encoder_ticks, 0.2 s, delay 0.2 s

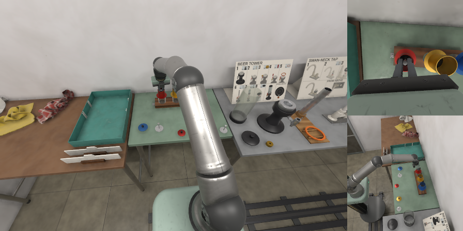R joints -11 52 4 63 -6 51 8, 745 160 138, 26 4 -97, 15 -99 0, 12. Torso joints 516. Base. Camera 9 143 724, 64 -6 -76, -9 -100 0
1921,2641,2094,2760,1981,2623,2135,12,516,0,0,2048

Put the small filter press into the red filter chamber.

1921,2641,2094,2760,1982,2623,2134,27,516,0,0,2048
